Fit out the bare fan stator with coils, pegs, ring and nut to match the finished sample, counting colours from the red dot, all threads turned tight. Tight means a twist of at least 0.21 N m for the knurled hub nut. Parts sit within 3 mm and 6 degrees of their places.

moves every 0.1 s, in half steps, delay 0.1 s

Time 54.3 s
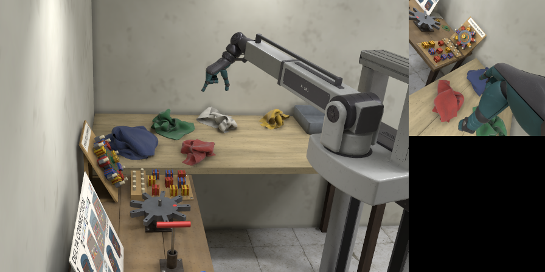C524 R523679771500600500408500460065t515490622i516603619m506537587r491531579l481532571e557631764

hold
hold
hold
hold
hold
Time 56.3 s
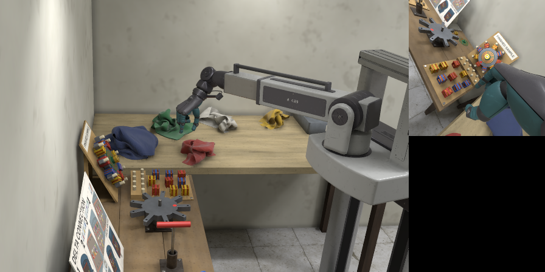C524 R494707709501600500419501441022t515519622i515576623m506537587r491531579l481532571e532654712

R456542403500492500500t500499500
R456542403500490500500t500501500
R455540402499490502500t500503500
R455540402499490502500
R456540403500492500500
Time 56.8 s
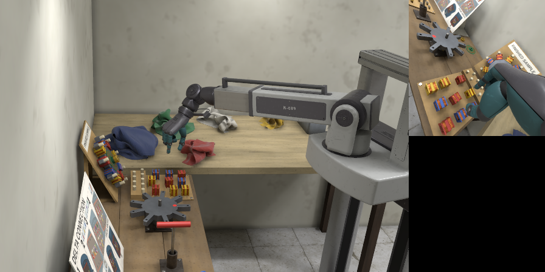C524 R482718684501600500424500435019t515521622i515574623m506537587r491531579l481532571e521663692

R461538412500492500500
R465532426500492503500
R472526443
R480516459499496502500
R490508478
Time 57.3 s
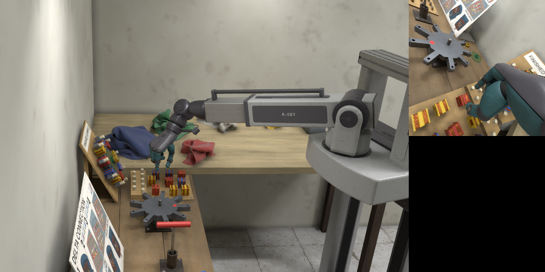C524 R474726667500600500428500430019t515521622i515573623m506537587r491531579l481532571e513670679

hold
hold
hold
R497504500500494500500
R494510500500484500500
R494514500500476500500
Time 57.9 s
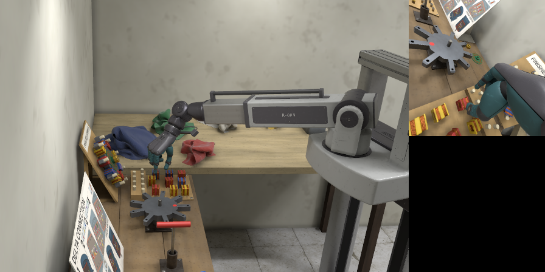C524 R474727666500600500431500428019t515521622i515573623m506537587r491531579l481532571e511671679

R493518502501470498500
R492520501501466498500
R492522501500462500500
R492520501500462500500
R492520504500464500500
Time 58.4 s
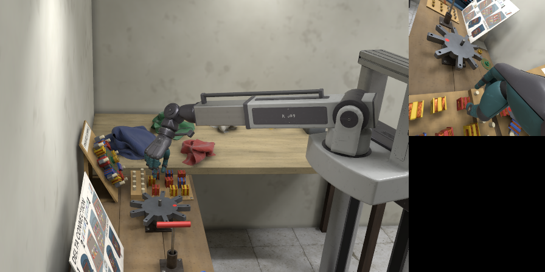C524 R472732667500600500455500411019t515521622i515573623m506537587r491531579l481532571e502676683

R492522501500464500500
R492522501500462500500
R492522501501462498500
R494522500501464498500
R496520499500468500500
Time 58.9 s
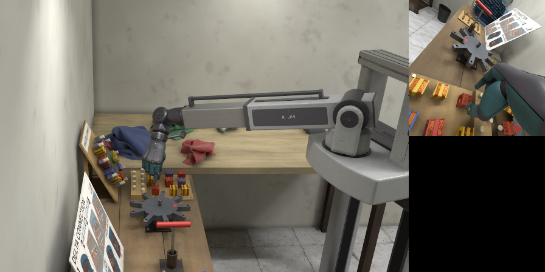C524 R470737667500600500487500401019t515521622i515573623m506537587r491531579l481532571e491681686

R496516499500472500500
R497512500501478498500
R497510500501484498500
hold
hold
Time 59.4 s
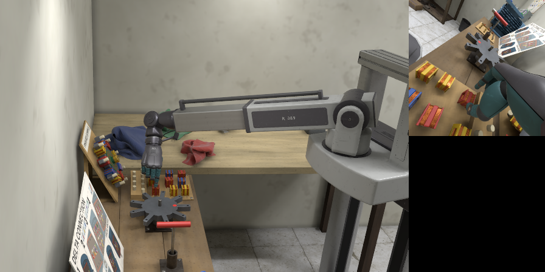C524 R470741668500600500508500400019t515521622i515573623m506537587r491531579l481532571e486684686

hold
hold
R498506499498500499500
R498514499
R498524499
R500528497
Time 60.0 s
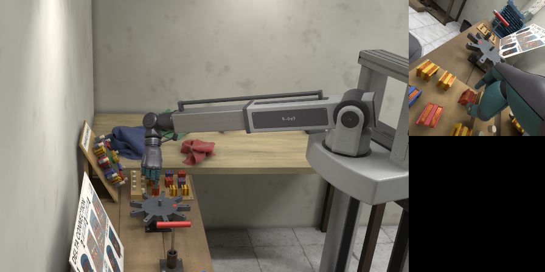C524 R470743667501600500508500400019t515521622i515573623m506537587r491531579l481532571e485687686

R500524497
R498516499
hold
hold
hold
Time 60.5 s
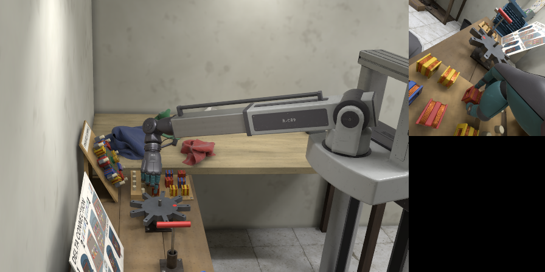C524 R470747667501600500508500400019t515521622i515573623m506537587r491531579l481532571e485690686

Rt500503500i500491499
Rt500505500i500490499
hold
Rt500501499i500501500
Rt500505498i500497499m500499499r500500498l501500499
Rt500510497i501492499m500498496r500499496l501500497
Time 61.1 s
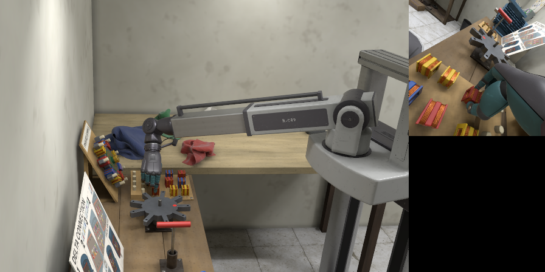C524 R470747667500600500508500400013t515524622i515568623m506537587r491531579l482532571e485690686

Rt501512497i502488498l502499496
Ri502488498m500498496r500499496l502499496
Rt501512497i502487497m500498496r500499496l502500496
Ri501488498m500498496r500499496l502500496
R498494499m500499496r500499496l501499496
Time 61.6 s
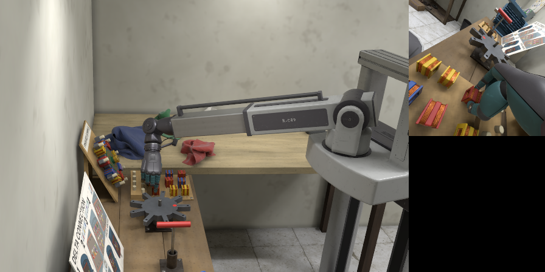C524 R470747667500600500508500400010t515525622i515566623m507533581r492530573l483531564e485690686

R498480499m500499496r500499496l501499496
R505462494m500499496r500499496l500499496
R516446487500498500500m500499496r500499496
R533438473t502513497m500499496r500499496l500500498
R552440457500498500500m500499496r500500496l501501498
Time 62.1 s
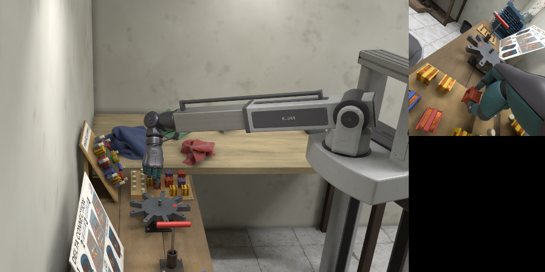C524 R473737665500600500509500400009t515525622i515565623m507532575r492528568l483530559e489680683

R568450445500498500500
R574460437m500500497r500500497
R578472432500496497500
R579482431m500501498r500500497
R578490430
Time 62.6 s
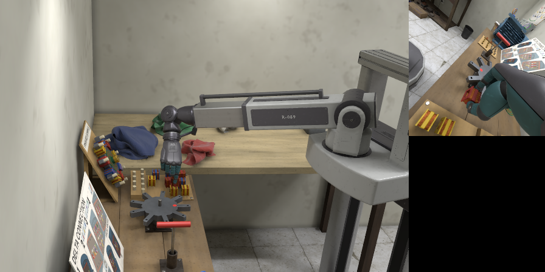C524 R492727648501600500511500401009t515524622i515565623m507532571r492528566l484531557e508671668

R576496428498498499500
R572506424
R567514421500496500500
R549526426
R523538438
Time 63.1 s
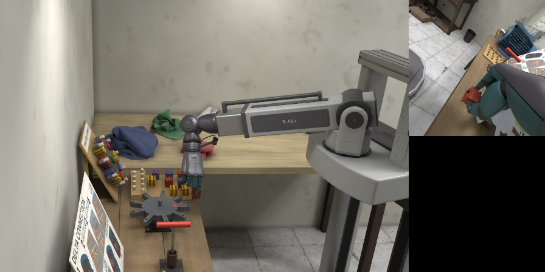C524 R510730629500600501513501401009t516524622i515565623m507533570r492528565l484531557e526672650

R496540458
R482532477
R482520490497498500500
hold
R497502500500500500500
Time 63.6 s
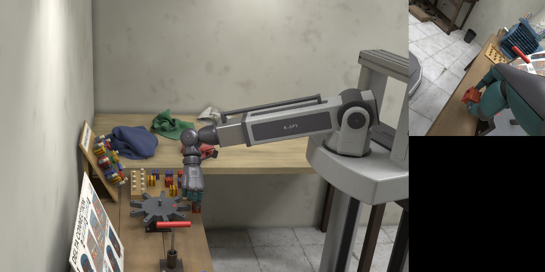C524 R508737623500600499514499401010t516524622i515565623m507533570r492528565l484531557e523679646

hold
hold
R494498498
R493498496
R488500495
R483500496
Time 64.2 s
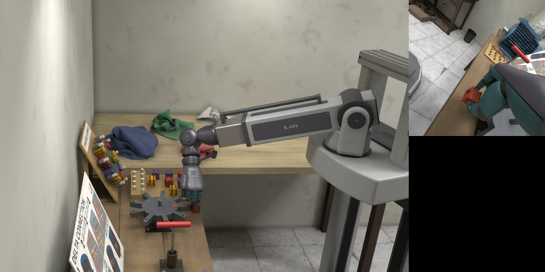C524 R508737622501600500514500401010t516524622i515565623m507533570r492528565l484531557e522679645

R473500495
R465500494
R463500495
R465500494
R470500495
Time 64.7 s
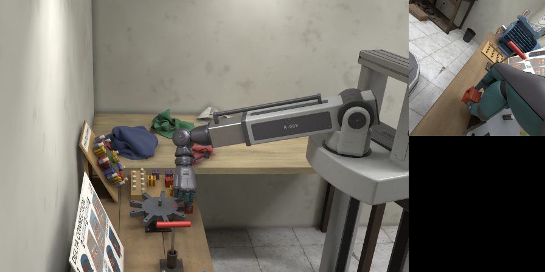C524 R500737621501600500514500401009t516524622i515565623m507533570r492528565l484531557e514679645

R474500496
R481498497
R488498498
hold
hold
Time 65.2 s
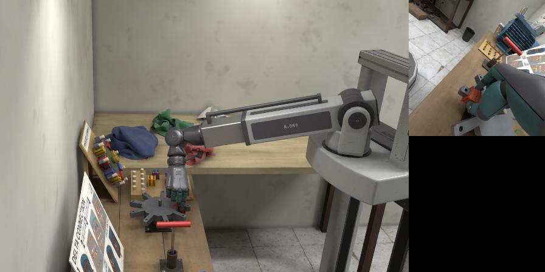C524 R495737621501600500514500401010t516524622i515565623m507533570r492528565l484531557e510679644

Rt500510498i501493499l500501500
R500500500t500503499i500497499r500500499l500501500
Rt500499500i500501500r500500501l500500501
Rr500500501l500499501
Rt500499500i500501500
Ri500501500r500500499
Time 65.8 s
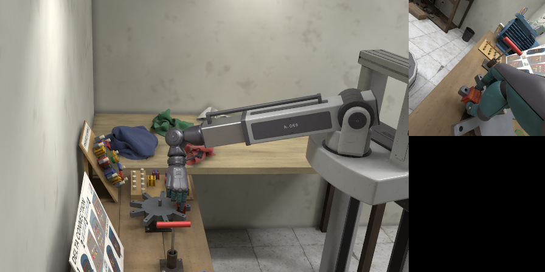C524 R495737621500600500514500401012t516522622i515567623m507533570r492528566l483531557e511679644

Rt501497500i500503500
Rt500496500i500508500m500500504r500500503l500500502
Rt500497500i500507500m500500507r500500505l500500505
Rt499500500i500504500m500502511r499502509l500501510
R497492500t499502500m500503507r499502508l499502509
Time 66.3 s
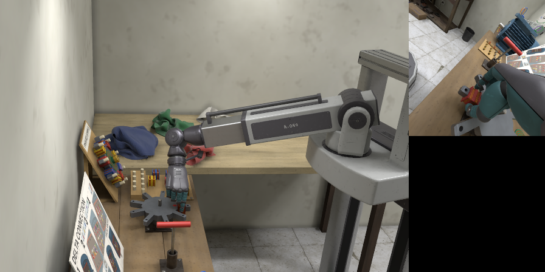C524 R495737621500600500514500401019t516519622i515574623m507533577r492529571l483530562e511679644

R499474502m500502505r499502505l499501508
R499464517t500502500m500501503r500501503l499501505
R497470550m499501503r500501502
R497482578m499501503
R497494597m500501503
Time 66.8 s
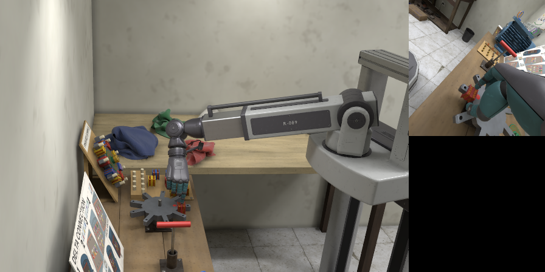C524 R495730630500600500514499401018t515521622i515574623m506535583r491531578l482532570e511674652

R496502604
R496508604m500501502
R494512603m500501502
R494514603l501500501
R494518603m500500501
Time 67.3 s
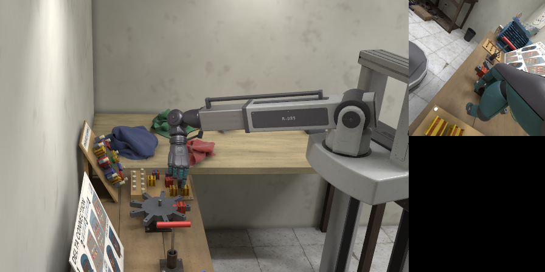C524 R495732657500600499514499401018t515521622i515574623m506537587r491531578l482532570e509675676

R496522601
R495524595503498500500
R497526584
R497526566
R497526544
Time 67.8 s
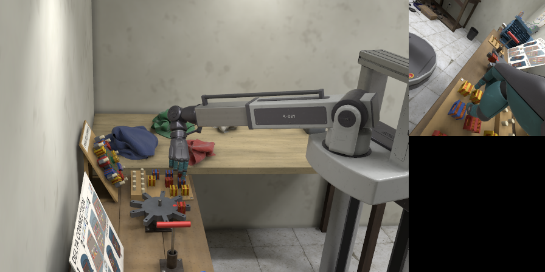C524 R494738681500600499515499401018t515521622i515574623m506536587r491531578l482532570e507681696

R496520523
R498510509
hold
R500500497
hold
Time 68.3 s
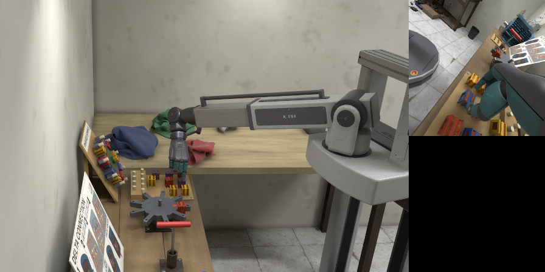C524 R494741684500600500515500401018t515521622i515574623m506536587r491531578l482532570e506683699

hold
hold
R497500497
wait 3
R498508499501502498500
R500516500
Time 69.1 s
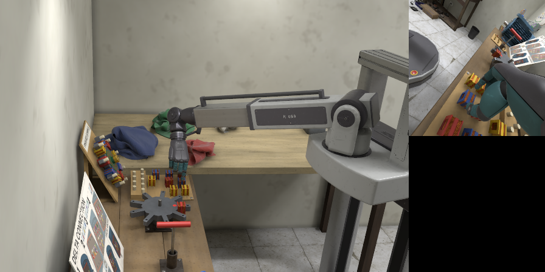C524 R494741684500600500514500401018t515521622i515574623m506536587r491531578l482532570e506684699

R500524500500502500500
R498528499
R498524499
R498514499
R498506499
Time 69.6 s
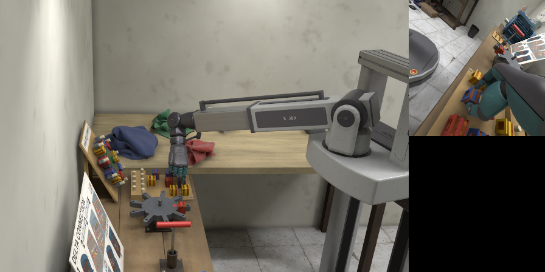C524 R494747684501600500513500401018t515521622i515574623m506536587r491531578l482532570e506689699

R498502499
hold
hold
Rt500504500i500496500
Rt500505500i500494500
Rt500505500i500494500
